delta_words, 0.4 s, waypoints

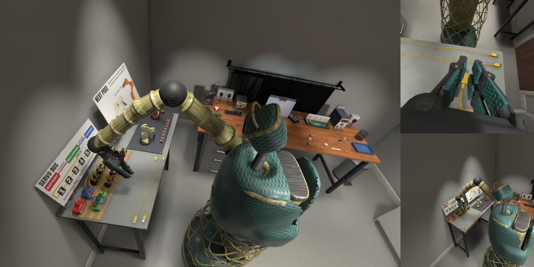R -263 961 593, 59 79 -18, -27 -1 -96, 13. Base. Camera 1140, 10 70 71, 99 -15 0

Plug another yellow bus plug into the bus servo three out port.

R left 20 up 1 away 109 tipaway 1 ccw 31 tipleft 20 close 13 B500500500
